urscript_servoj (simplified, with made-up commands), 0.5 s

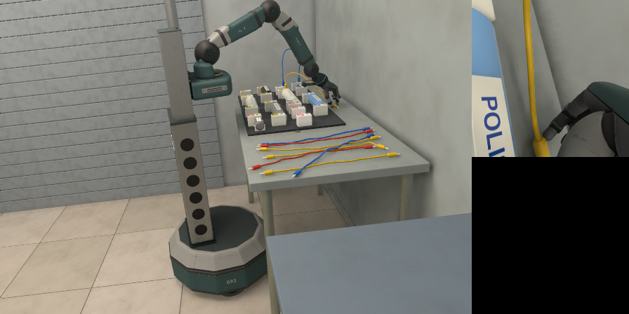R joints -4 59 92 -13 -26, 701 44 820, 15 -25 -96, 91 42 3, 14, tips 15 26 124, 15 67 125, 6 43 74. Torso joints 686. Base. Camera -169 -1700 1371, 16 91 -39, 97 -22 -10
servoj([-0.0703, 1.0292, 1.6092, -0.2316, -0.4542])
rq_move(218)
set_thumb([0.015, 0.026, 0.124])
set_index([0.015, 0.067, 0.125])
set_middle([0.006, 0.043, 0.074])
set_torso([0.686])
set_base([0.000, 0.000, 0.0000])

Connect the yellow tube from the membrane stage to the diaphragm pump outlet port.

servoj([-0.0697, 1.0285, 1.6101, -0.2318, -0.4544])
rq_move(250)
set_thumb([0.015, 0.035, 0.124])
set_index([0.015, 0.059, 0.125])
set_base([0.000, 0.000, 0.0001])
